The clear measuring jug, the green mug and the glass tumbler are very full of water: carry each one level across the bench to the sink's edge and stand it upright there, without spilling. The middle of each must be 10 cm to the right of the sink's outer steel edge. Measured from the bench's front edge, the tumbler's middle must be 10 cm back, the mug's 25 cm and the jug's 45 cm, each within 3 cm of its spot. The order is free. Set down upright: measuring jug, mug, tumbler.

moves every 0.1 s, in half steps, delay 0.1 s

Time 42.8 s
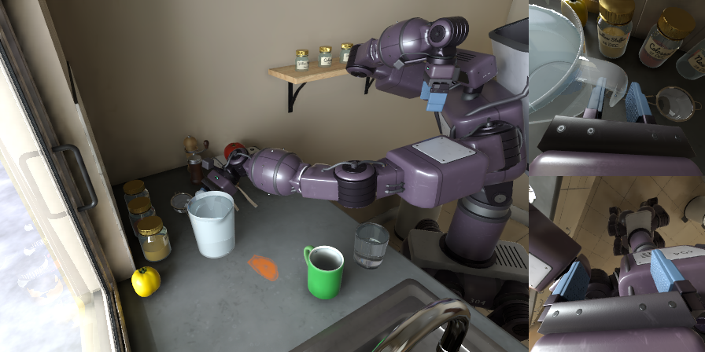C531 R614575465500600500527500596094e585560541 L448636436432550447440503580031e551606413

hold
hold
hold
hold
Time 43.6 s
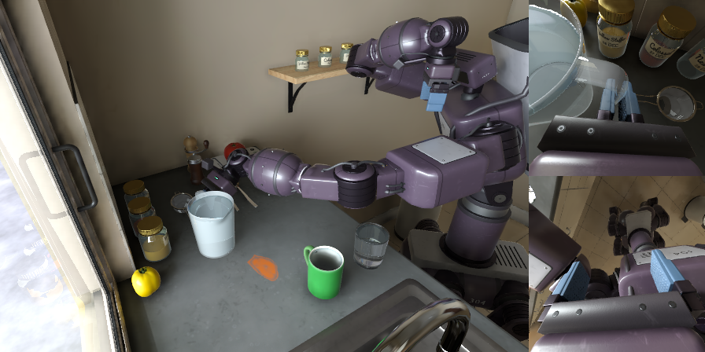C531 R614575465500600500527500596094e585560541 L448636435431550447440503580010e551606412

L502478501498498499500
L502472501
L502470501
L504476501
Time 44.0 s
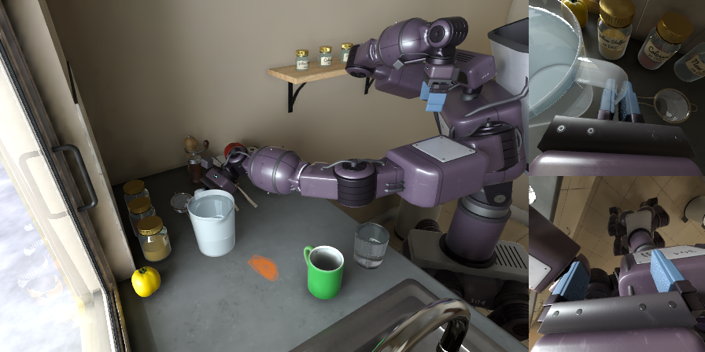C531 R613575465500600500527500596094e585560541 L447634435432550447439500579010e551604412

L506482502489500496500
hold
hold
L502494501491502495500
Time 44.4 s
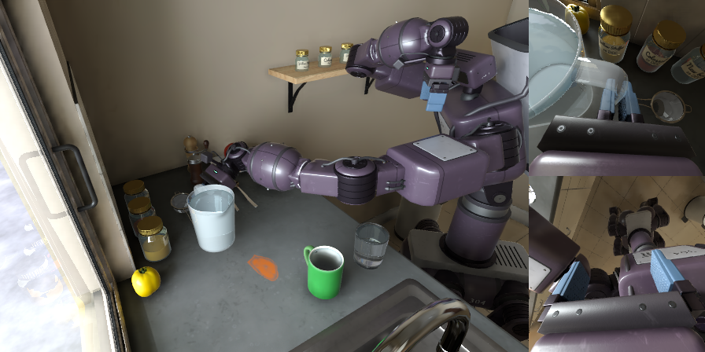C531 R614575465500600500527500596094e585560541 L447631435432550446439502579010e551602412

L502494501490502494500
L504494501
hold
hold
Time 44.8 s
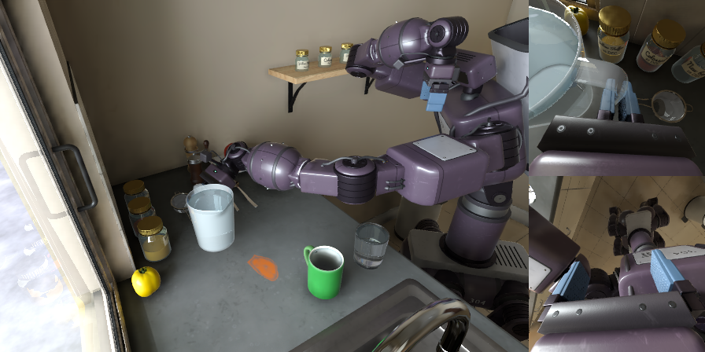C531 R614575465500600500527500596094e585560541 L447630435432550446440503580010e551602412

hold
L504494501491500496500
hold
L504494500
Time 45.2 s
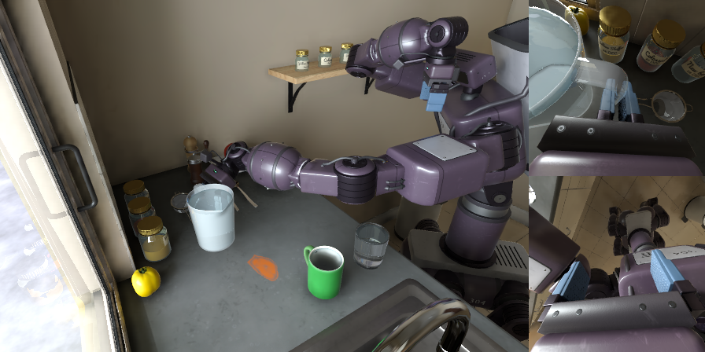C531 R614575465500600500527500596094e585560541 L447630435432549446440504580010e551602412

L504494495
L506494490
L510496485
L515496473
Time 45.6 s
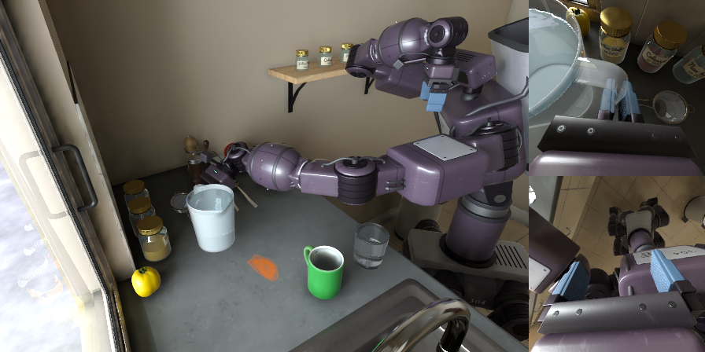C531 R614575465500600500527500596094e585560541 L448630434432549446440504580010e551602411

L520494460
L524492449
L528492438
L533494427e531488431
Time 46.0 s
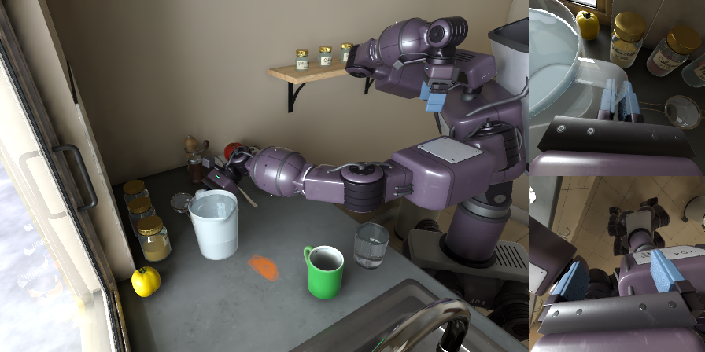C531 R613575465500600500527500596094e585560541 L451630426432549446440504580010e554602402

L535494419e534484428
L538494414e539482427
L538494412e542482430
L539492410e545480434
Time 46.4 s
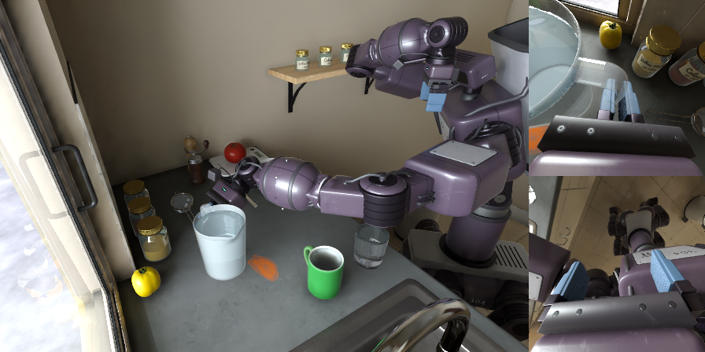C531 R613576465500600500527500596094e585560541 L456631412431549446440504580010e561600386

L538492412e547478439
L537492416493498495500e546478447
L537494422e544478453
L534494429e539478459
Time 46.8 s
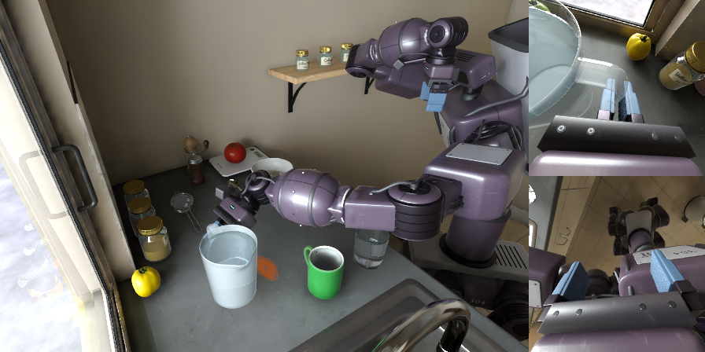C531 R614575465500600500527500596094e585560541 L464631390432549446440503580010e570596372

L528494438e534480468
L522492448
L520494460
L514498475
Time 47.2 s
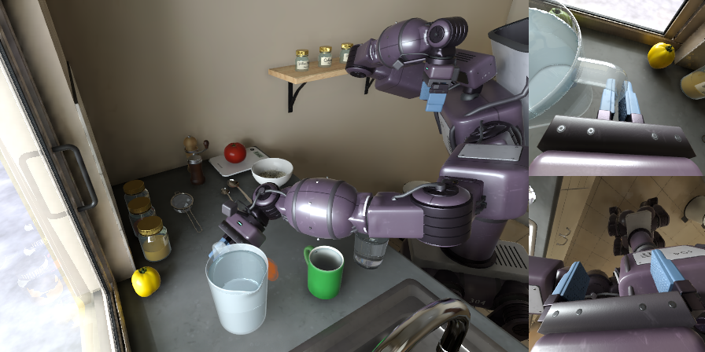C531 R613575465500600500527500596094e585560541 L469631376432549446440504580010e578592364

L510502485
L507506494
L506506496
L504508500
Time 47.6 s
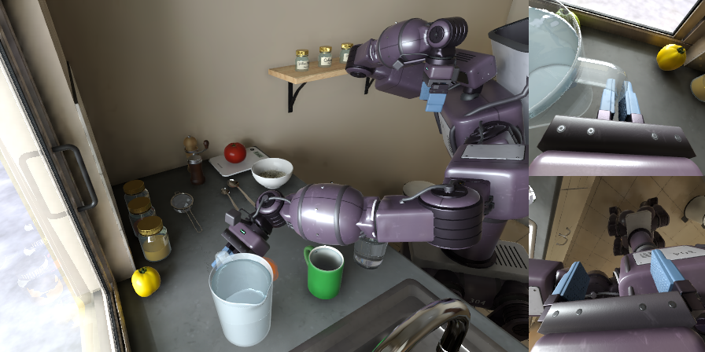C531 R613576465500600500527500596094e585560541 L470633372432550446439504579010e580591362

L504510501494500498500
L504506501
L503506499500500500522
L502504501502500501500
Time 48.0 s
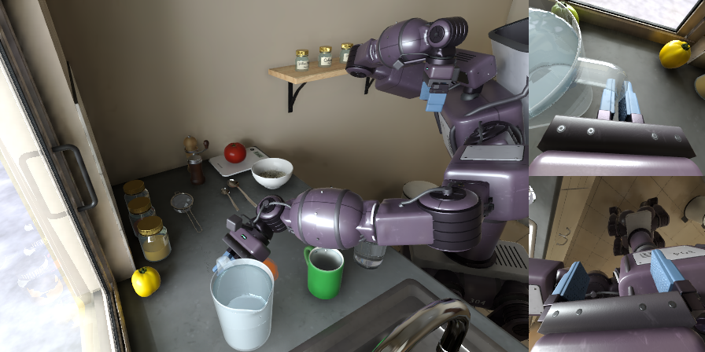C531 R613576465500600500527500596094e585560541 L471636371432549446439503580010e580593362

hold
hold
hold
hold
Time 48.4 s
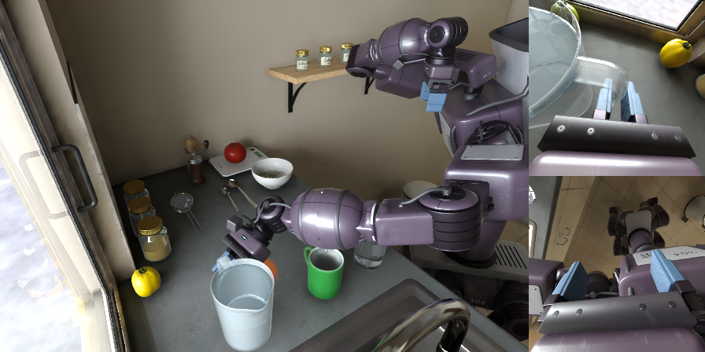C531 R614576465500600500527500596094e585560541 L471636371432549446440503580016e579593362

hold
hold
hold
hold
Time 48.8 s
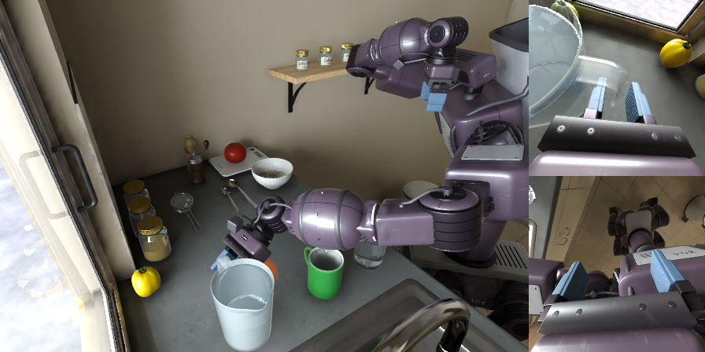C531 R614576465500600500527500596094e585560541 L471637371432549446439503580032e580593362

hold
L500494500
L499496502
hold
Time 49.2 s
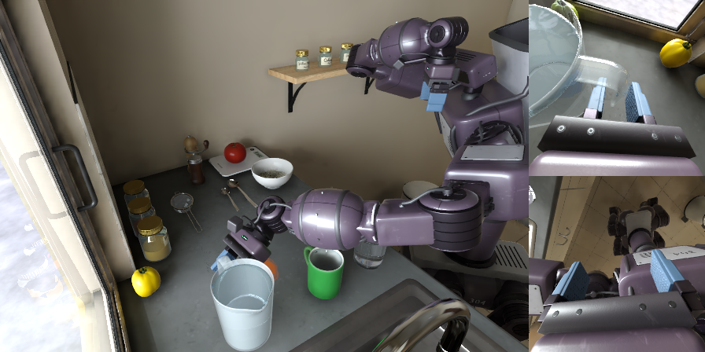C531 R614576465500600500527500596094e585560541 L471636371432550446439503580032e580593362

hold
hold
hold
hold
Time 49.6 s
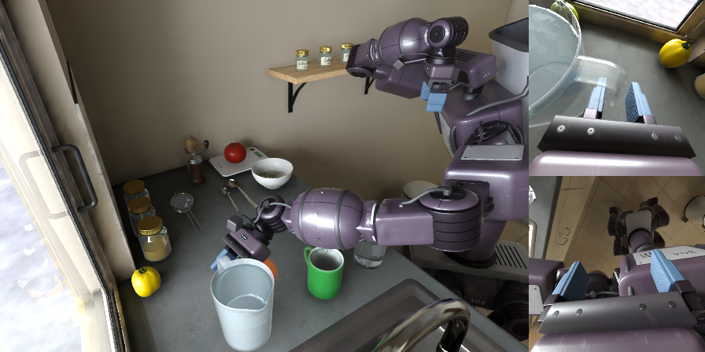C531 R614576465500600500527500596094e585560541 L471636372432550446439503580032e579593362

L502498501
L509492505
L518484514
L534472528
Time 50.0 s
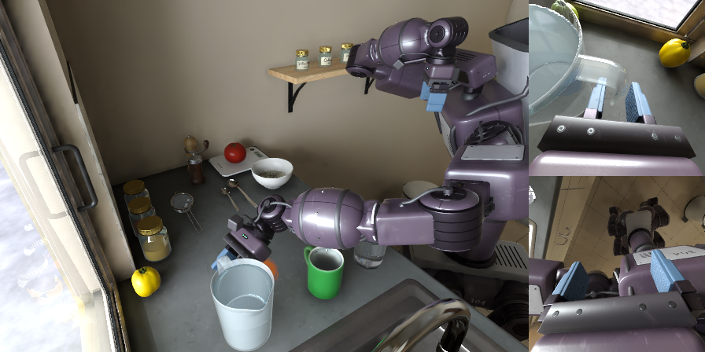C531 R614576465500600500527500596094e585560541 L472636372432549446439503580032e580593362

L546460541
L544442551
L532428555
L515418555e495474507
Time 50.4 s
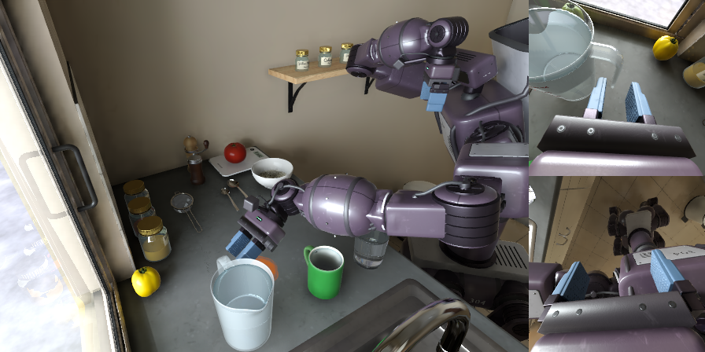C531 R614575465500600500527500596094e585560541 L480627380431549446440502580032e584588359

L501412554500500500540e486476514
L496416550500500500540e483480517
L496426544500500500540
L497446529500500500540
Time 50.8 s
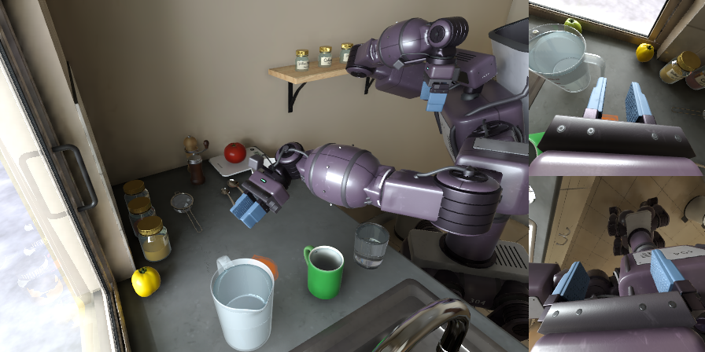C531 R614575465500600500527500596094e585560541 L482609391431549447440503580032e581583361

L497468518500500500540
L499486508500500500540
L499494502500500500535
L500498500
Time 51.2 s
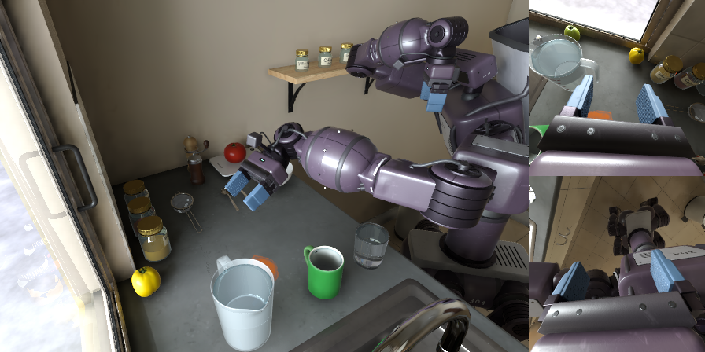C531 R614576465500600500527500596094e585560541 L482601396431549447440503580066e579581364

hold
hold
hold
hold
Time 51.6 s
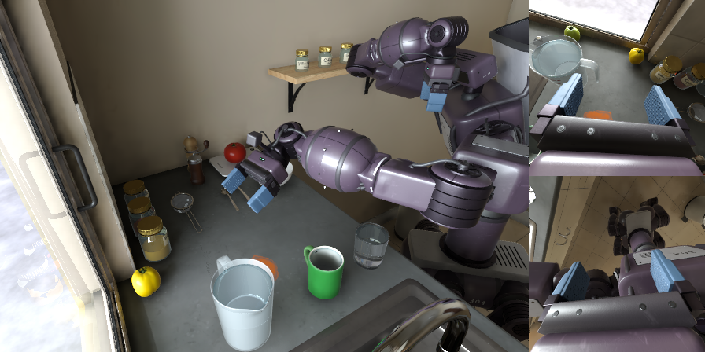C531 R614575465500600500527500596094e585560541 L482601396432549447440503580094e579581364

hold
L500502500
hold
hold
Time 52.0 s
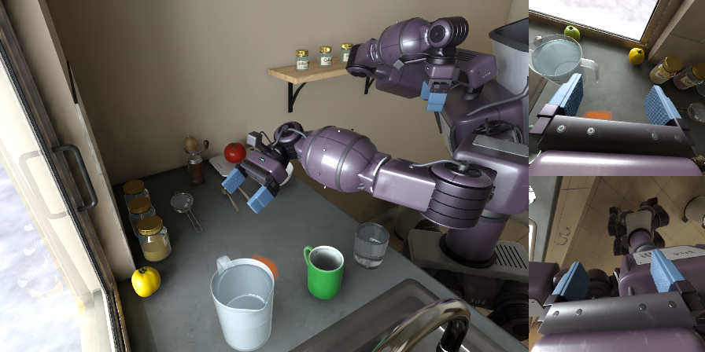C531 R614575465500600500527500596094e585560541 L482601396431549447440503580094e579582364

hold
hold
hold
hold
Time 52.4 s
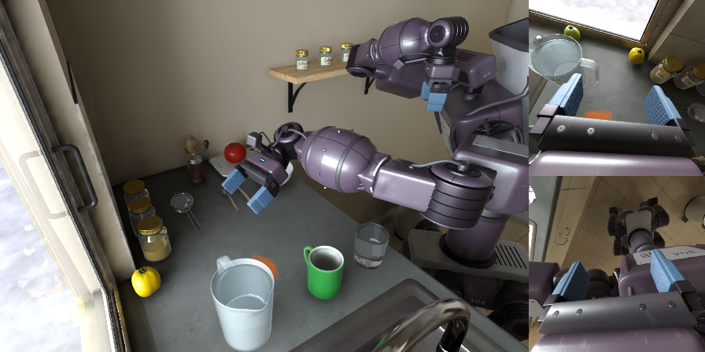C531 R614575465500600500527500596094e585560541 L482601396431549447440503580094e579582364

hold
hold
hold
hold
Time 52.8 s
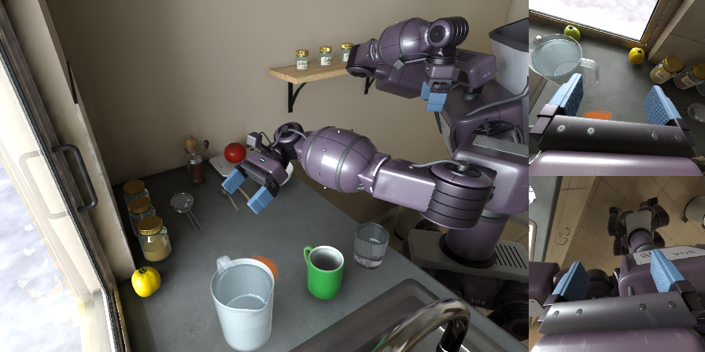C531 R614575465500600500527500596094e585560541 L482601396431549447440503580094e579582364

hold
hold
hold
hold
